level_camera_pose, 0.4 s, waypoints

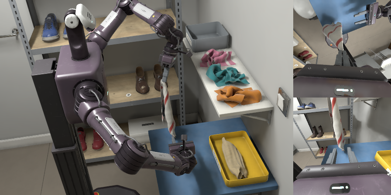R 48 1087 1210, -11 20 97, 99 0 12, 34. L 7 861 1384, -28 93 -24, -23 -31 -92, 2. Base. Camera 1207, -5 57 82, 100 9 0
R512772553489520597599500512034 L502715596472593476477469408002 B500500500

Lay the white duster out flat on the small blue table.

R502772563488521597599500512029 L502715596473593476477469408000 B500499500
